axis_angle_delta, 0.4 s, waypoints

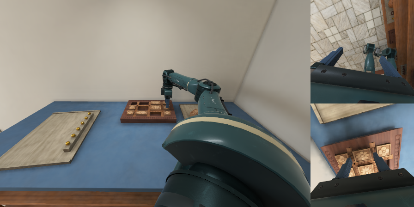R 374 -690 77, 0 0 -100, -54 84 0, 64. L 300 280 148, 1 1 -100, 0 -100 -1, 110. Base. Head -57 30. Camera 78 -76 467, 47 -73 -50, -84 -54 0

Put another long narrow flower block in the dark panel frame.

right position: -8.0 -2.7 4.8; rotation: -0.01 0.00 1.00 16.8; gripper: 5.1
left position: 0.0 0.0 0.0
base: 0.0 0.0 0.0
head: 0.2 -0.1
